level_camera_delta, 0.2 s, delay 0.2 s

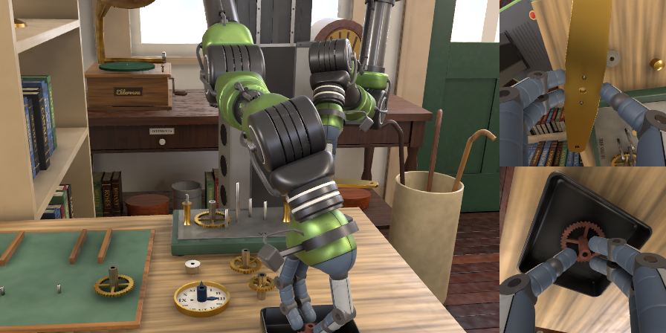R 85 388 557, -3 100 6, -64 -6 77, 13, tips 0 -15 145, 12 15 146, -12 14 147. L 154 353 979, 1 100 3, -14 3 -99, 32, tips 0 25 145, 12 -24 146, -12 -24 146. Base. Camera 441, 1 32 95, 100 -2 0

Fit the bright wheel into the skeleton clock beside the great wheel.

R425464537500500500499t500499500i500500500m500501500 L500499500500500500485t500481493i500516495m500515496 B500500500
